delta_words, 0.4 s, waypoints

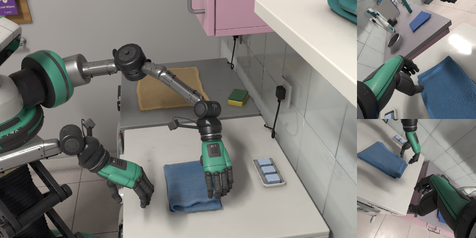R -148 641 678, 1 100 0, 100 -1 7, 44, tips 15 17 124, 21 76 125, 4 76 126, -13 77 122, -28 79 109. L 56 719 787, 0 100 0, -13 0 99, 39, tips 15 -19 125, 21 -73 125, 4 -74 125, -13 -74 122, -27 -76 109. Camera 786, -3 53 85, 100 5 0

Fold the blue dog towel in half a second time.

R left 1 up 1 away 1t500499500i501500500m500501499l500500500 L right 6 down 39 near 1 tipaway 0 close 4t500498500i500501500m500502500r500502500l500501500
